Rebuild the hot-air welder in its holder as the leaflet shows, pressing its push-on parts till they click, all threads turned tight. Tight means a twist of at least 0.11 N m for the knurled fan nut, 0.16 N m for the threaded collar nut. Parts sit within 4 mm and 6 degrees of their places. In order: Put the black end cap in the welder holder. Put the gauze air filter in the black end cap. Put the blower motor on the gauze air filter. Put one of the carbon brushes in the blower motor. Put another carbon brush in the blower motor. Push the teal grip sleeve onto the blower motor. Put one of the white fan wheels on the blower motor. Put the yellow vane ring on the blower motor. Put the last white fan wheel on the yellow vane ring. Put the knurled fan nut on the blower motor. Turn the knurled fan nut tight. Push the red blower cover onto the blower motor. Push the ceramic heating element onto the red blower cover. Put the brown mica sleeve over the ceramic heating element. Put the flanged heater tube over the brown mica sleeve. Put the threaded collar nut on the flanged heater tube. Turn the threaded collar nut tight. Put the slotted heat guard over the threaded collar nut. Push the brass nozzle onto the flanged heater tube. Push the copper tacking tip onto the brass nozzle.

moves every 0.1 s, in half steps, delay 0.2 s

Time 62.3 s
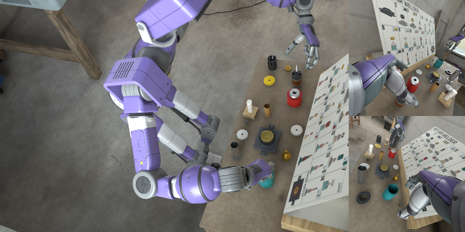C555 R493831393500600500577500563072t515503624i524590626m507590626r490540566e408803386 L545837519447571454434500575086t515504624i524403627m506403625r490460566e494784598

L494498498537480464500t500494501m500503500
L490500494538480467500t500499500m500501500
L489504491535482468500
L489506491533482471500
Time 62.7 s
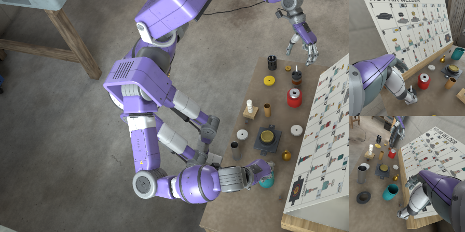C555 R493831393500600500577500563072t515503624i524590626m507590626r490540566e408803386 L545837520474591469424500565076t515498625i524407625m506407625r490460566e489775604

L489506491532482476500e511504490
L494506491527486480500e517506485
L497504493520490484500
L498504496513494491500
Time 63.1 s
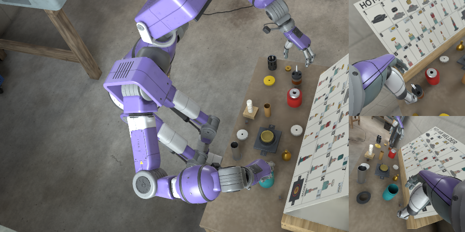C555 R493831393500600500577500563072t515503624i524590626m507590626r490540566e408803386 L543838519495599490416501555077t515499624i524407625m506407625r490460566e491776602

L498502499508496495500
hold
hold
hold
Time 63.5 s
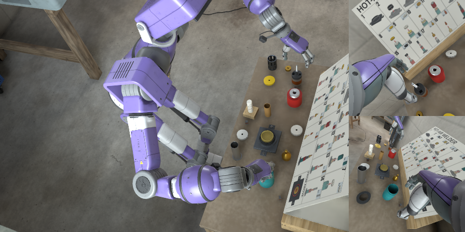C555 R493831393500600500577500563072t515503624i524590626m507590626r490540566e408803386 L543839519502600499414502551078t515499624i524407625m506407625r490460566e493777601

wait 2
L500520500t500496500i500504500m500504500
L501542498t500494500i500505500m500505500
L501560498i500505500m500505500
L500568500t500495500i500505500m500505500
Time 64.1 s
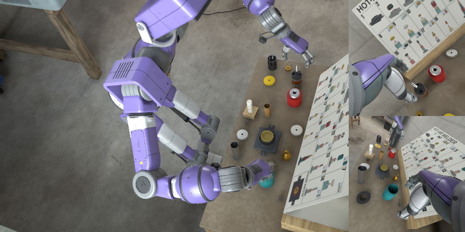C555 R493831393500600500577500563072t515503624i524590626m507590626r490540566e408803386 L543842518502600499414502551074t515497624i524409625m506409625r490460566e493779600

L500570500t500495500i500505500m500505500
L502562501t500495500i500505500m500505500
L500544500t500495500i500505500m500505500
L500526500t500496500i500505500m500505500
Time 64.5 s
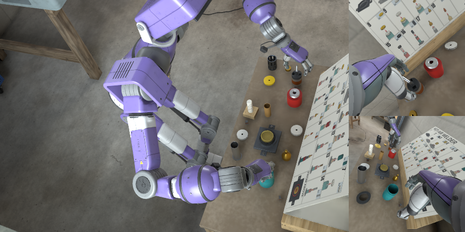C555 R493831393500600500577500563072t515503624i524590626m507590626r490540566e408803386 L543856518502600499414502551061t515491624i524415625m506415625r490460566e493785597

L500512500t500496500i500505500m500505500
L500504500t500496500i500505500m500505500
Lt500496500i500505500m500505500
Lt500496500i500505500m500505500
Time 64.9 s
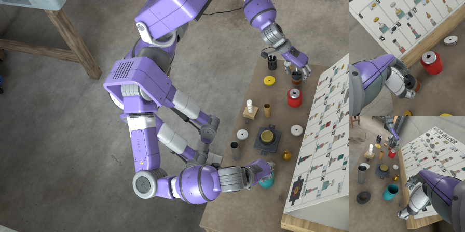C555 R493831393500600500577500563072t515503624i524590626m507590626r490540566e408803386 L544861518502600499414502551050t515486624i524421625m506421625r490460566e493787596

Lt500496500i500505500m500505500
Lt500496500i500505500m500505500
Lt500496500i500505500m500505500
Lt499500500i500502500m501500500
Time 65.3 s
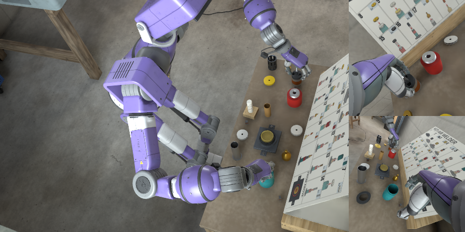C555 R493831393500600500577500563072t515503624i524590626m507590626r490540566e408803386 L544861518502600499414502551039t515481624i524427625m506427625r490460566e493787596

Lt500490498i499505499m500505498r500500499
Lt502478494i499510497m500510496r500500497
Lt503469491i498515496m499515495
Lr500500497
Lt503470491i498516496m500515495r500500497
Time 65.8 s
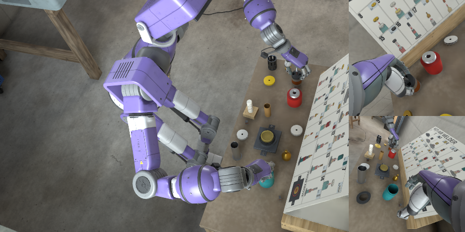C555 R493831393500600500577500563072t515503624i524590626m507590626r490540566e408803386 L543861518502600499414502551034t515478624i524430625m506429625r490459563e493787596

Lm500515495
L500496500r500499497
L500482500500504500500
L499460497500508500500
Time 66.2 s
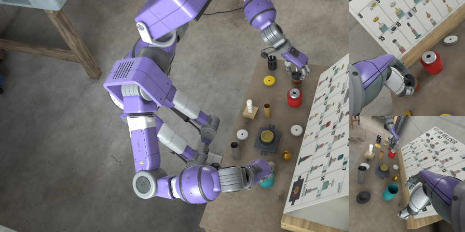C555 R493831393500600500577500563072t515503624i524590626m507590626r490540566e408803386 L543861518502600499414502551034t515479624i524430625m506430625r490459560e493787596

L497428491500516500500t503469490r500499497
L489404481500526500500e503452514
L477402462500538500500
L465412440500546500500
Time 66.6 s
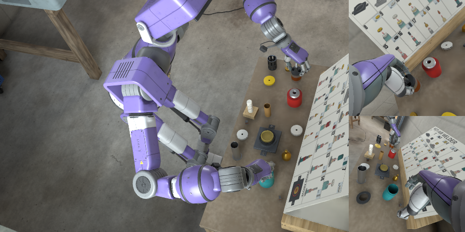C555 R493831393500600500577500563072t515503624i524590626m507590626r490540566e408803386 L542847516502600499421502561034t515479624i524430625m506430625r490458557e493780599

L453438415500552500500
L444464402500556500500
L442490398499558502500e548512440
L444506402499558502500e549514432
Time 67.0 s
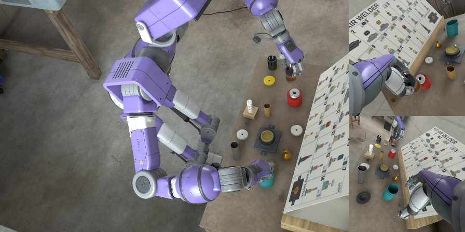C555 R493831393500600500577500563072t515503624i524590626m507590626r490540566e408803386 L533834500502600498449502586034t515479624i524430625m506430625r490458556e500778593

L444516402500556500500e545522422
L443522399500556500500e542526413
L439526394500556500500e539526402
L440526397497550501500e532526399
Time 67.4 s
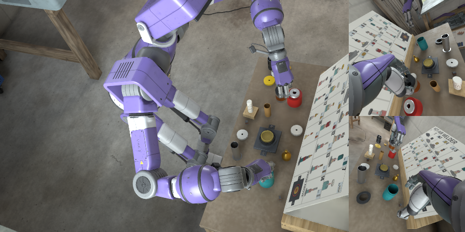C555 R493830393500600500577500563072t515503624i524590626m507590626r490540566e408803386 L520837478500600498490502599034t515479624i524430625m506430625r490458556e510782576

L447522412497540501500e521522409
L457518427500528500500e513518420
L468512446500518500500e507512441
L478508464498512499500
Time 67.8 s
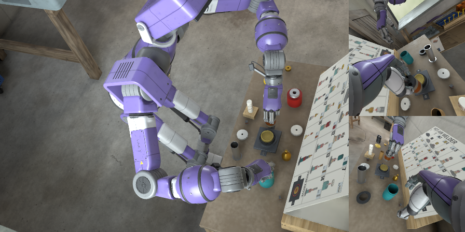C555 R493831393500600500577500563072t515503624i524590626m507590626r490540566e408803386 L509843458499600498521502598033t515478624i524430625m506430625r490458556e515787556

L489502481498506499500
L494500491
L498498496
hold
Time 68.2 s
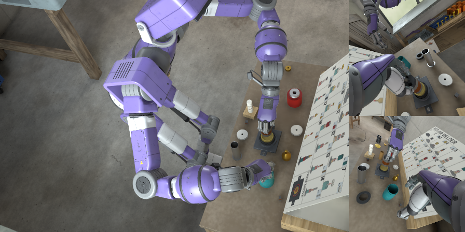C555 R493831393500600500577500563072t515503624i524590626m507590626r490540566e408803386 L505844453499600498527502596033t515478624i524430625m506430625r490458556e515789550

hold
L500498500
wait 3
L502510501500502500500
L502520501498504499500
L502522501
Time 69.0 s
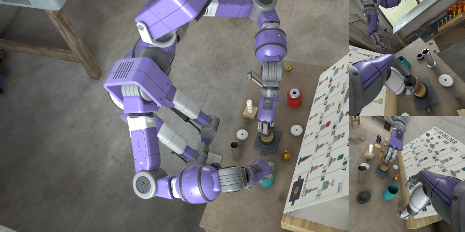C555 R493831393500600500577500563072t515503624i524590626m507590626r490540566e408803386 L505844453500600498527502596033t515478624i524430625m506430625r490458556e515789550

L503514499
L500512500
L500510500
L500504500
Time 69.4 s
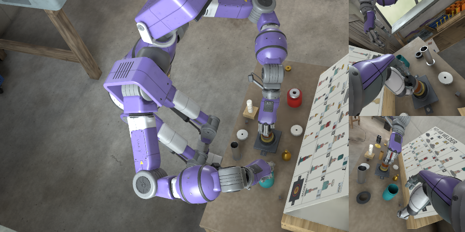C555 R493831393500600500577500563072t515503624i524590626m507590626r490540566e408803386 L506849453500600497528503596033t515478624i524430625m506430625r490458556e514791550

hold
hold
hold
L500500500
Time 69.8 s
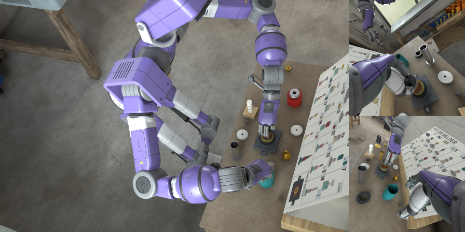C555 R493831393500600500577500563072t515503624i524590626m507590626r490540566e408803386 L506850453500600497528503596033t515478624i524430625m506430625r490458556e514792550

L500502500
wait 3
L500500500
L500502500
L500504500
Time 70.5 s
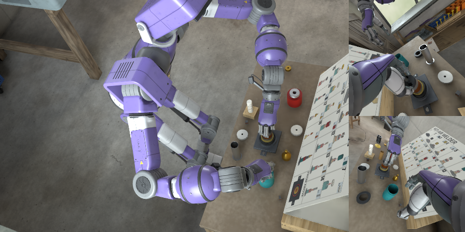C555 R493831393500600500577500563072t515503624i524590626m507590626r490540566e408803386 L506851453500600497528503596033t515478624i524430625m506430625r490458556e514792550

L499504502
hold
hold
hold
Ri500501500m499499500
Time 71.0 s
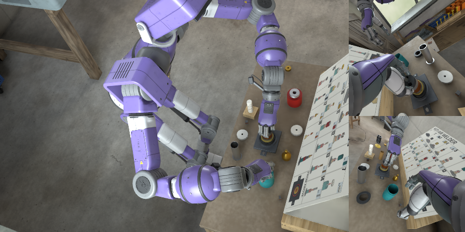C555 R493831393500600500577500563072t515503624i524590626m507590626r490540566e408803386 L506851453500600497528503596033t515478624i524430625m506430625r490458556e514792550

Rt500497500i498505500m499487497
Rt500491500i495511500m498465481
Rt500487499i493513498m499459463
Rt500488499i493510498m501468458
Ri496505498m501487471
Rt500497499m501496487
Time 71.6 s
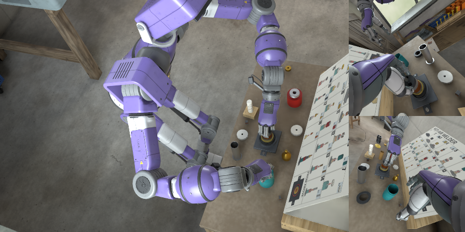C555 R493831393500600500577500563069t515493624i518602625m505551598r490540566e408803386 L506851453500600497528503596033t515478624i524430625m506430625r490458556e514792550

Rm500499494
Rm500500496
hold
hold
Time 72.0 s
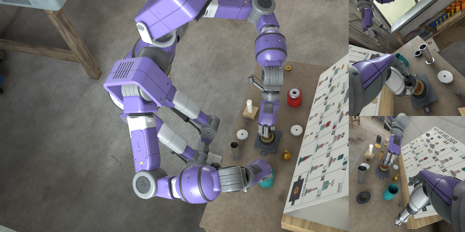C555 R493831393500600500577500563069t515488623i515601625m506543577r490540566e408803386 L506851453500600497528503596033t515478624i524430625m506430625r490458556e514792550

L500498500
hold
hold
hold
L500498500
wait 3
R500496500500508500500t500506501i500499500 L500500500t503474492i498514496m500513495r500499500
R503492499500520500500t500513501i500494500 L500504500500498500500t501489498i499506499m500505499
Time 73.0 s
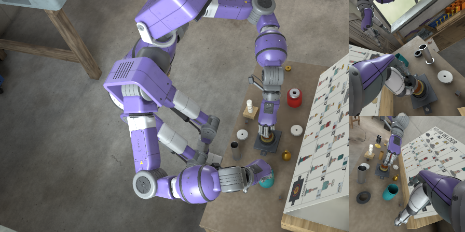C555 R493831393500600500577500563070t515488623i515601625m506544575r490540566e408803386 L506851453500600497528503596033t515478624i524430625m506430625r490458556e514792550

R508496498500532500500t500517501i500490500 Lt500501500i500499500m500499500r500501500
R513500499501544498500t500514500 Lt500501500r500501500
R514506500501552498500t500514500i500491499 Lt500501500i500498500m500498500
R513510499500556500500t500513501i500489500 L500500500t500501500i500498500m500498500
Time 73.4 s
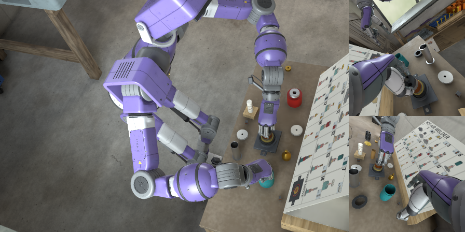C555 R495830393500600501590500544048t515504624i515591626m506544575r490540566e405804386 L506851453500600497527503596037t515481624i525429625m506428625r490458556e514793550

R513512499500558500500t500512500i500488500 L500484500t500504500i500496500m500496500
R512512500499558497500t500504500i500489500 L499462502500502500500t500509500i499491500m500491500r500501505
R510512499499558497500t500502500i500495500 L501440503500500500500t500507500
R507512500500558500500t500501500i500496500e513534525 L505424508t500504500r500500507
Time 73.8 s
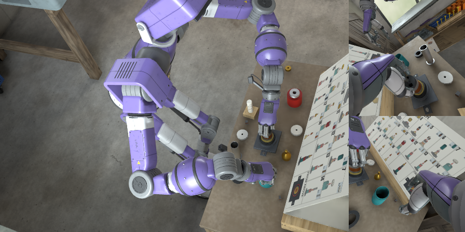C555 R498832392501600500600499502028t515518624i515578625m506544575r490540566e403807389 L506848453500600497528503596046t515484624i524424625m506424625r490458557e514791550

R509512501500558500500t500498500i500499500 L509406523500494500500r500501505
R510512499500558500500t500505499i500493499m500500499 L516398541502492501500r500501504
R510512499498558499500t500502500i499499500 L525414568502492501500e500448567
R509512501498558499500t500507499i500493499 L533446590502492501500r500500501e487460587
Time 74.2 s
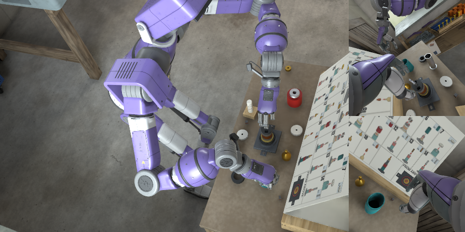C555 R500835392501600500591499459026t515517624i515574625m506544574r490540566e407814394 L508828458500600497524502597055t515489624i524419625m506418625r490460565e517782556

R509512501500558500500t500499500i500502500 L541482607502490501500r500500501e472478599
R510512499499558502500t500499500i500502500m500500501 L545508615503490502500
R510514499499558502500 L546526617503490502500
R509514501497558501500 L545532612503490499500
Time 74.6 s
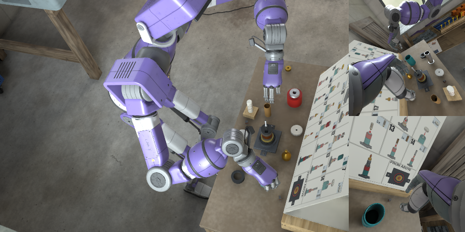C555 R502838392502600499565498424023t515520624i515572625m506543574r490540566e416821401 L516822480500600498517501598055t515489624i524419625m506418625r490460566e511776577

R509514501499558502500 L539532601503492499500
R510516499499558502500 L535528589502494501500
R511518498499554502500 L525520564
R511518498498548499500e551516557 L516512541
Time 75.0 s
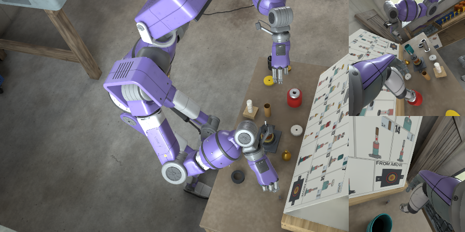C555 R503840392501600498526498404024t515520624i515574625m506543575r490540566e428825410 L525829502500600499511501599055t515489624i524419625m506418625r490460566e500776593

R513524499500538500500e543516559 L509508523501498498500
R514534500499526502500e531510541 L504504512
R521552497499512502500e514506523 L501502506
R524566496
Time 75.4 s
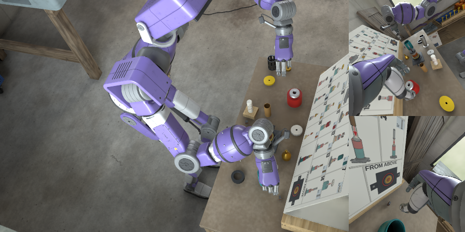C555 R506846391500600497498497400024t515520624i515574625m506543575r490540566e437827420 L527831509500600500510500599055t515489624i524419625m506418625r490460566e497775597

R517560496
R508544498
R503524499
R500514500
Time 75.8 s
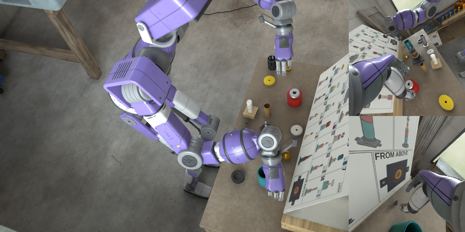C555 R510858391499600497496497400024t515520624i515574625m506543575r490540566e438828423 L527831509500600500510500599055t515489624i524419625m506418625r490460566e497775597

R500506500
hold
hold
hold
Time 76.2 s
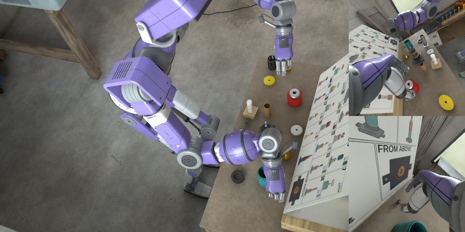C555 R510860391500600497497497400024t515520624i515574625m506543575r490540566e437829423 L527831509500600500510500599055t515489624i524419625m506418625r490460566e497775597

hold
R498514499t500504500i500496500
R497530501
R497540501500502500500t500504500i500496500
R501542498t500503500i500496500
R501532498t500503500i500496500
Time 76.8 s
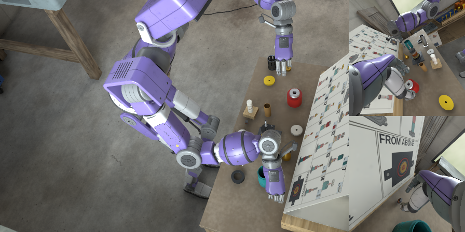C555 R510865391500600497496497400019t515523624i515571625m506543575r490540566e436830424 L527831509500600500510500599055t515489624i524419625m506418625r490460566e497775597

R500518500t500503500i500496500
R500506500t500503500i500496500
Rt500503500i500496500
Rt500503500i500496500
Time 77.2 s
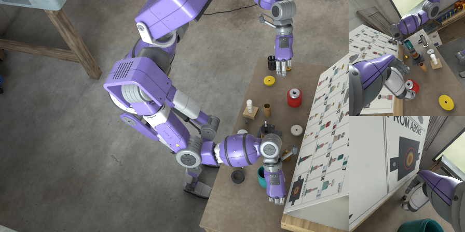C555 R510870390500600497496497400013t515527624i516566625m506543575r490540566e436830425 L527831509500600500510500599055t515489624i524419625m506418625r490460566e497775597

Rt500503500i500495500
Rt500503500i500495500
Rt500503500i500495500
Rt500503500i501495500
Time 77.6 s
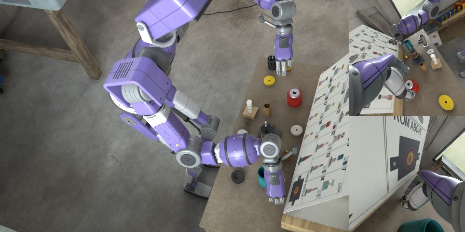C555 R510870390500600497496497400007t515530624i516561626m506543575r490540566e436830425 L527831509500600500510500599055t515489624i524419625m506418625r490460566e497775597

Rt500504500i501495500
Ri501495500
Rt500501500i500497499
Rt501506498i501493497m500500498r500500499
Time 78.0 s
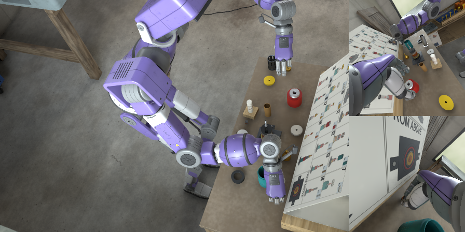C555 R510870390500600497496497400003t515533624i516557626m506543575r490540566e436830425 L527831509500600500510500599055t515489624i524419625m506418625r490460566e497775597

Rt501511496i502489495m500500497r500500497
Rt501513496i502488496m500500497
Rm500500497r500500497
R500498500i501488496m500500497r500500497
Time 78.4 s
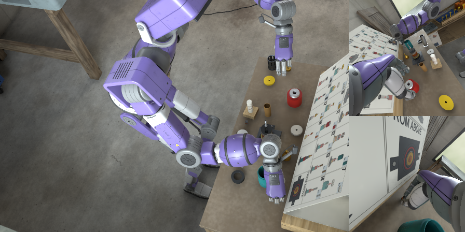C555 R510870390500600497496497400001t515533624i517556625m506544572r490540563e436830425 L527831509500600500510500599055t515489624i524419625m506418625r490460566e497775597

R500482500500496500500m500500497
R499462502500492500500m500500497r500500497
R498434506498480499500e487494475
R497412515500466500500m500500497r500501497e482490465
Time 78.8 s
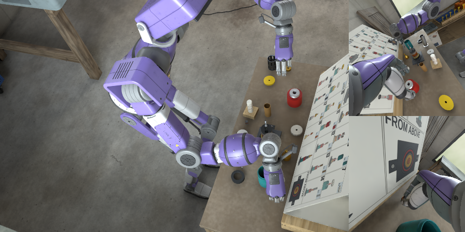C555 R510866390500600497499497400001t515533624i516555626m506544568r490540560e435830424 L527831509500600500510500599055t515489624i524419625m506418625r490460566e497775597

R498406529500454500500e482490465
R498410544500446500500m500500497r500501498
R496428562499442502500
R494448572501444503500m500501497r500501499
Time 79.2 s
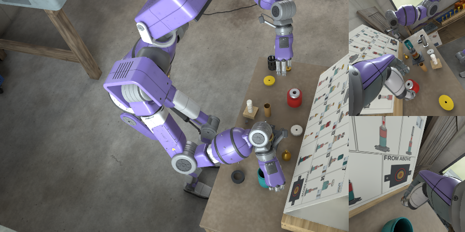C555 R509846396502600496531496405001t515533624i516555626m506544566r490541557e431828417 L527831509500600500510500599055t515489624i524419625m506418625r490460566e497775597

R494466579502442501500
R496482583502442501500
R495496589502444501500
R494502591500444500500e481504497
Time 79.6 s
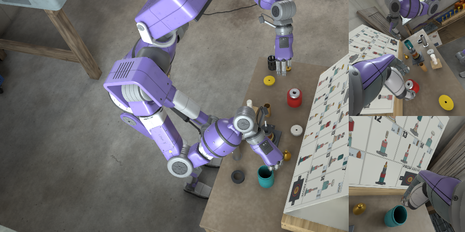C555 R508838413502600497568496426002t515533624i516555626m506545563r490542556e427828415 L527831509500600500510500599055t515489624i524419625m506418625r490460566e497775597

R494506594500444500500e483502496
R495510597503446499500e491504503
R495510592503454499500
R495508585502462501500
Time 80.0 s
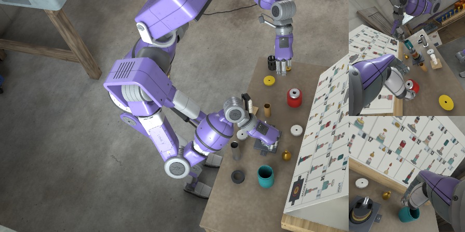C555 R507839434503600498592496460002t515533624i516555626m506545563r490542556e424829416 L527831509500600500510500599055t515489624i524419625m506418625r490460566e497775597

R497506564502474501500
R498504544503486499500
R498502525501492498500
R500502512500496500500
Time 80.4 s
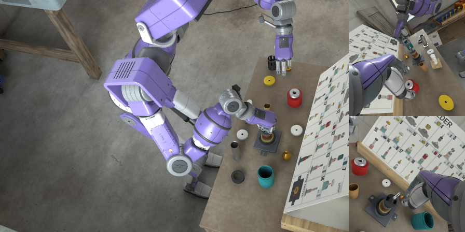C555 R506841448503600499598497480002t515533624i516555626m506545563r490542556e425831419 L527831509500600500510500599055t515489624i524419625m506418625r490460566e497775597

hold
R500500500
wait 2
R500500500
hold
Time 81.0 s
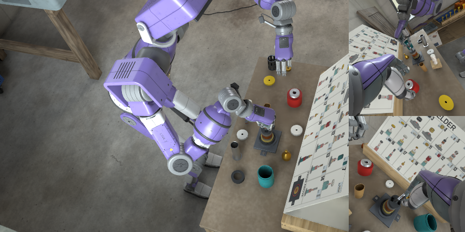C555 R506841449503600499598497481002t515533624i516555626m506545563r490542556e425831419 L527831509500600500510500599055t515489624i524419625m506418625r490460566e497775597

hold
R500512500500498500500
R497522501502496501500
R497522501
R500518500
R501514498
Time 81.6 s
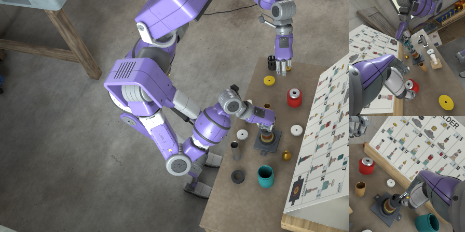C555 R506844450503600500599497483002t515533624i516555626m506545563r490542556e423831419 L527831509500600500510500599055t515489624i524419625m506418625r490460566e497775597

R500510500
R500506500
hold
hold
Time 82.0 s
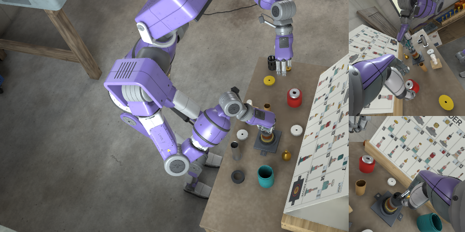C555 R506847450503600500599497483002t515533624i516555626m506545563r490542556e422832419 L527831509500600500510500599055t515489624i524419625m506418625r490460566e497775597

hold
R500508500t502512496r500501499
R500516500
R500514500
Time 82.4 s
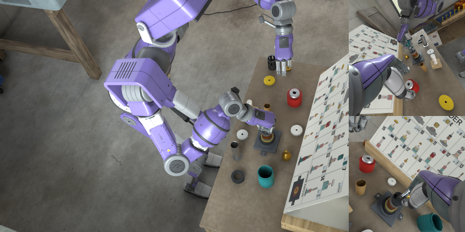C555 R506847449503600500599497483002t515534624i516555626m506545563r490543556e422832419 L527831509500600500510500599055t515489624i524419625m506418625r490460566e497775597

hold
hold
hold
Lt500502501i499496501m500505498
Lt500509501i497488501m499518489
